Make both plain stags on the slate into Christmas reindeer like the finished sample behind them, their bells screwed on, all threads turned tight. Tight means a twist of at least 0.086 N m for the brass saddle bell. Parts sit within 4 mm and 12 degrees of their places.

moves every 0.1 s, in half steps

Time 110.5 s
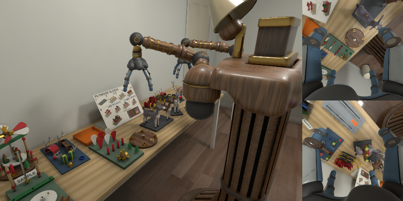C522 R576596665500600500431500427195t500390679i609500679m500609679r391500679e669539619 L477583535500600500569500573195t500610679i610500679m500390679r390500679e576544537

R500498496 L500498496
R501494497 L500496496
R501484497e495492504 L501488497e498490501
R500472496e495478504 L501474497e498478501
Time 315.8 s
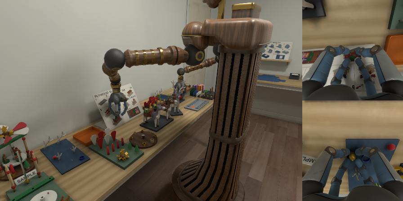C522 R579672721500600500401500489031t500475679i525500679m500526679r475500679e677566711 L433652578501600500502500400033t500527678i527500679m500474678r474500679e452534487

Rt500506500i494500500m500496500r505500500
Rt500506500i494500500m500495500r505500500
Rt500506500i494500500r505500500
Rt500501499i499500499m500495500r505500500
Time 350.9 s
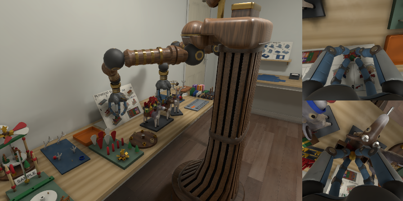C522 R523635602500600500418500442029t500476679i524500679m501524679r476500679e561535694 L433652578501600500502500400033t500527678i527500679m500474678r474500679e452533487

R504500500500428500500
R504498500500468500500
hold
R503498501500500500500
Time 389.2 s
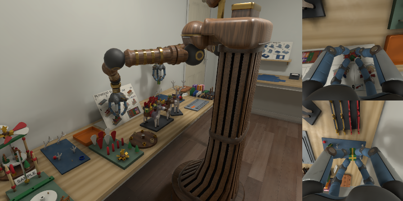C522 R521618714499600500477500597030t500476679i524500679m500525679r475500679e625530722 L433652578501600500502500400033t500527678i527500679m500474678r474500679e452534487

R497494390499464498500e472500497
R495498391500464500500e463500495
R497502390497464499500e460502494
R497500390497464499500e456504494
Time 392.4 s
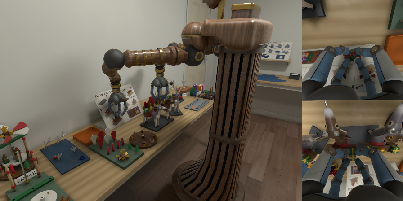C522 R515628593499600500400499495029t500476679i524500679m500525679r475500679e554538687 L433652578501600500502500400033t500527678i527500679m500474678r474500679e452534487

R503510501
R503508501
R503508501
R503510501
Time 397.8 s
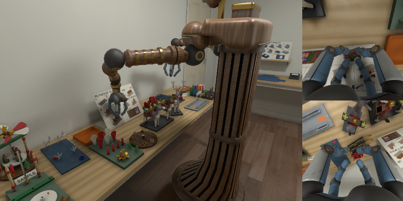C522 R548596670488599495405490528044t500469679i532500679m500532679r468500679e649527722 L433652578501600500502500400033t500527678i527500679m500474678r474500679e452534487

R543498595499512503500e595516486
R543500595499514503500e587514483
R543506595499514503500e577520481
R539522588499512503500e566528481
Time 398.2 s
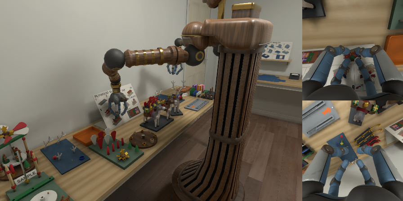C522 R557596691485599494408488538044t500469679i532500679m500532679r468500679e670531718 L433652578501600500502500400033t500527678i527500679m500474678r474500679e452534487

R534548577499510503500e552536483 Le496504506
R525572555501506502500e534548487
R514588531501504502500e514552492
R505600511e500552496
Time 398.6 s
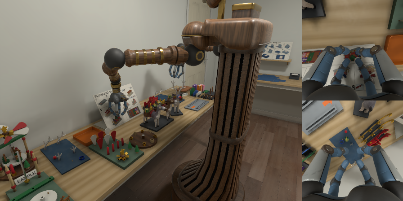C522 R562608704483598493410488542044t500469679i532500679m500532679r468500679e679541715 L433651578501600500502500400033t500527678i527500679m500474678r474500679e452534487

R503604501
R501602497
R501602497
R501600497e490554493
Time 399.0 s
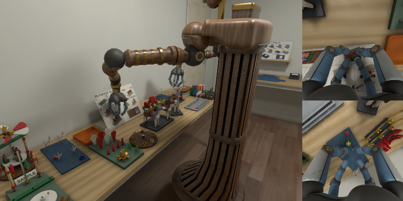C522 R563635705483598493410488543044t500469679i532500679m500532679r468500679e679555713 L433652578501600500502500400033t500527678i527500679m500474678r474500679e452534487

R500594496e489546494
R501578497
R501560497
R501536497
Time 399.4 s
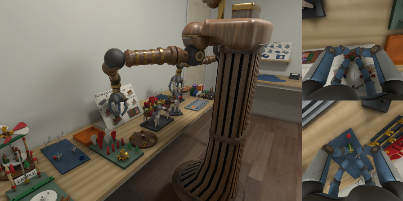C522 R562653705483598493411487543044t500469679i532500679m500532679r468500679e677564711 L433652578501600500502500400033t500527678i527500679m500474678r474500679e452534487

R502514499
hold
hold
R501502497
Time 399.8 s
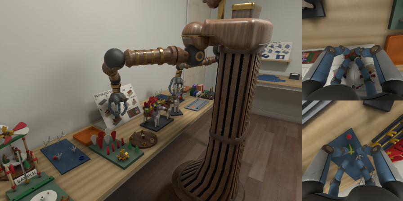C522 R562655705483598494411487543044t500469679i532500679m500532679r468500679e677566711 L433652578501600500502500400033t500527678i527500679m500474678r474500679e452534487

R503520497
R503540497501502497500
R501542497
R501532497
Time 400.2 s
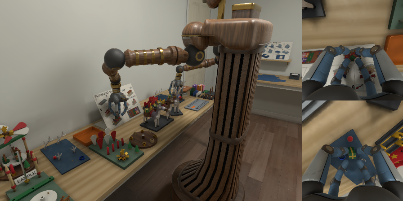C522 R563663704484599494411488543044t500469679i532500679m500532679r468500679e676570710 L433652578501600500502500400033t500527678i527500679m500474678r474500679e452534487

R502516499
R502506499
R501500497
hold
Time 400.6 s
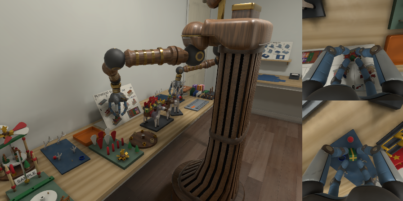C522 R563664704484599494411488544044t500469679i532500679m500532679r468500679e676571709 L433652578501600500502500400033t500527678i527500679m500474678r474500679e452534487

hold
R502498499
Rt500503500i497500500m500496500r503500500
Rt500505500i495500500m500494500r505500500
Rt500505500r505500500
Rt500505500i495500500m500494500r506500500
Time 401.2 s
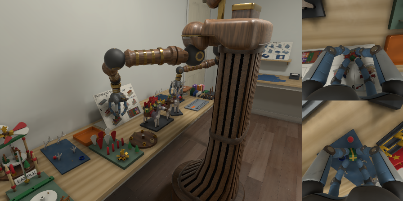C522 R563664704484599494411488543035t500473679i528500679m500527679r472500679e676571709 L433652578501600500502500400033t500527678i527500679m500474678r474500679e452534487

Rt500505500i495500500m500494500r506500500
Rt500505500i495500500m500497500r506500500
Rt500502499i497500499m500496498r503500499
Rt500504497i493500496m500491495r507500496
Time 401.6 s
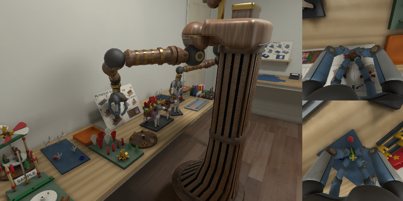C522 R563664704484599494411488543031t500475680i526500680m500526681r475501680e676571709 L433652578501600500502500400033t500527678i527500679m500474678r474500679e452534487

R502496499t500505496i491500495m500489494r508499495
R501474497i492501496e497482508
R501446497m500492496r507500496e500470511
R502420499e503460512
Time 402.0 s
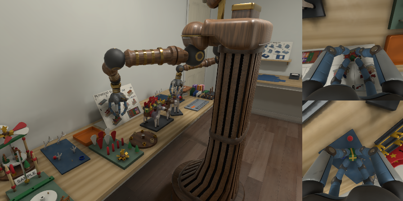C522 R563658704484599495411488543030t500475679i525499679m500524679r476500679e676567710 L433652578501600500502500400033t500527678i527500679m500474678r474500679e452534487

R502404499e502448514
R502394499e500442515
R502390499e498442514
R499388498e499440513
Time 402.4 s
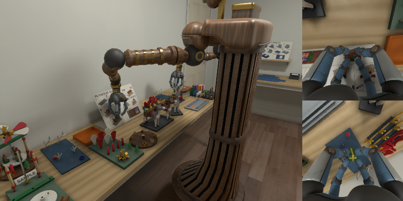C522 R563636704484599495411488544030t500475678i525500679m500524679r475500679e678555713 L433652578501600500502500400033t500527678i527500679m500474678r474500679e452534487

R501388497e500440511
R502390499e500442509
R502390499e497440508
R501388497500498500500e494436507
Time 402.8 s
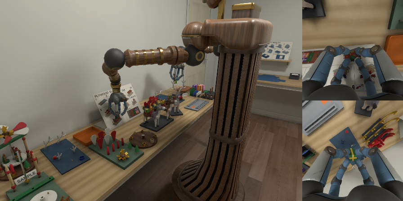C522 R563615704484599495411488543030t500475678i525500679m500524679r475500679e679541715 L433652578501600500502500400033t500527678i527500679m500474678r474500679e452534487

R499388494500494500500e488438508
R494394481502480499500t500505498i493500497m501492497r507501497e477440508
R489406466505462498500e464448512
R483438448507446497500e452462515
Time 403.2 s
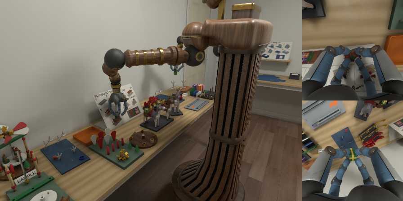C522 R562589700485599495405487529030t500475679i525499679m500525679r475500679e676528716 L433652578501600500502500400033t500527678i527500679m500474678r474500679e452534487

R479468439510434498500e448476517
R478490436510430498500e440494518
R478496436512430497500e436494518
R479498435512430497500e430494516
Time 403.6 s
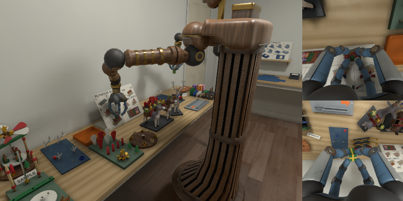C522 R557585687490599497403489477030t500475679i525499679m500525679r475500679e664524719 L433652578501600500502500400033t500527678i527500679m500474678r474500679e452534487

R481498434510430498500e431496513
R480498437509430496500e429494512
R480500437509430496500e423496510
R479500435506430495500e418500508
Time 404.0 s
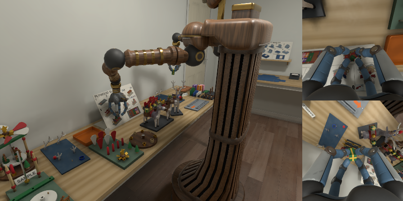C522 R552585673493600501429496429030t500475679i525499679m500525679r475500679e649522722 L433652578501600500502500400033t500527678i527500679m500474678r474500679e452534487

R479500435504430494500e417498505
R480500437504430494500
R480498437506430493500
R482498436506430493500
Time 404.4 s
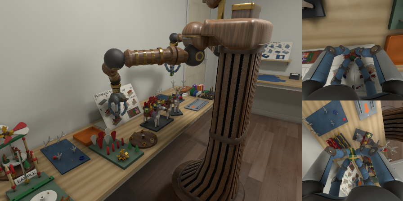C522 R548585661497600502470501405030t500475679i525499679m500525679r475500679e630521722 L433652578501600500502500400033t500527678i527500679m500474678r474500679e452534487

R482498436504430494500e412496489
R480500437504430494500e409494484
R480500437503430492500e405498479
R480498437503430492500i492500496r507500497e409502477
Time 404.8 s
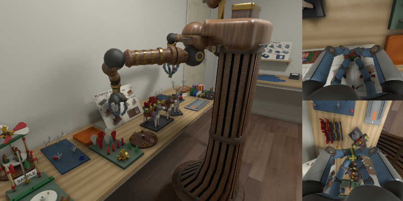C522 R543585645502600506531505405030t500475679i525499679m500525679r475500679e610520719 L433652578501600500502500400033t500527678i527500679m500474678r474500679e452534487

R480498437500430491500e412506474
R483498438500430489500e412510469
R483498438498430490500e420502468
R481500438498430490500e426472461
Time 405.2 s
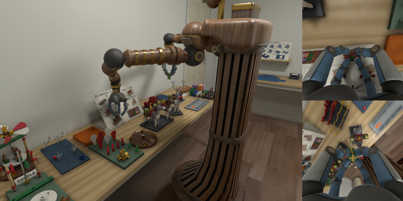C522 R538585631506599508576501435030t500475679i525499679m500525679r475500679e590520712 L433652578501600500502500400033t500527678i527500679m500474678r474500679e452534487

R481500438498430490500e425472455
R482504436498430490500e422498454
R483516438498432490500e421520452
R485550447498442490500e430542457
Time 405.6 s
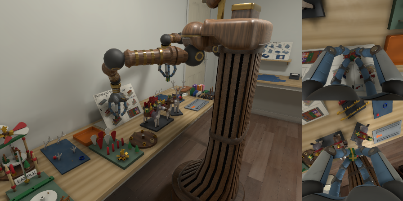C522 R533587617509599512598493483030t500475679i525499679m500525679r475500679e573518702 L433652578501600500502500400033t500527678i527500679m500474678r474500679e452534487

R489580461499454492500e445558465
R496600477498472496500e467566480
R501606493498490501500e489564496
R504604500499498503500e496562500
